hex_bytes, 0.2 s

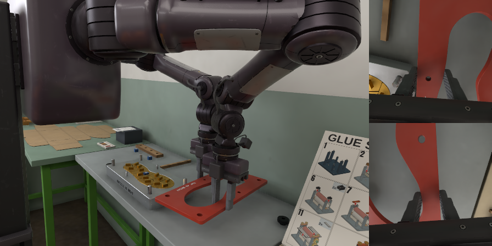R 108 325 633, 0 100 -1, 74 0 -67, 31. L 82 326 791, 1 100 0, 74 -1 -68, 45. Base. Camera 399, 1 19 98, 100 -3 0

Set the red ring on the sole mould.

87B6B37258088005C8FFF7485F87158057FE5BFADC800800800
